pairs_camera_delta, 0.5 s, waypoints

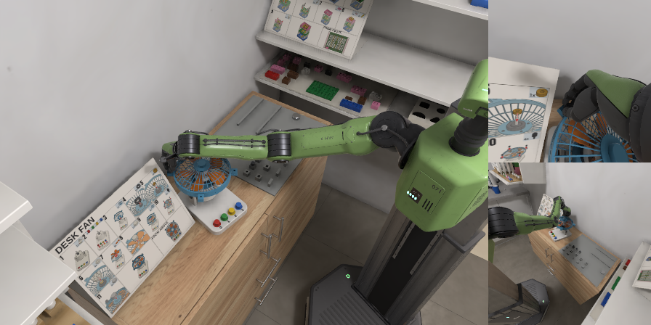R -259 18 1395, -15 70 70, -47 -68 57, 5, tips 16 36 124, 25 54 125, 5 57 125, -10 43 56. Base. Camera 2041, 1 -67 -74

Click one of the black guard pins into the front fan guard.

position x=+3 y=+6 z=+5 rotation rx=+0.1 ry=+0.3 rz=-1.0 grip=-5 thumb thumb_x=+2 thumb_y=+23 thumb_z=-10 index index_x=-3 index_y=-10 index_z=-4 middle middle_x=+0 middle_y=-13 middle_z=-6 ring ring_x=+0 ring_y=+0 ring_z=+0 | base forward=+0 left=+0 turn_left=+0.0
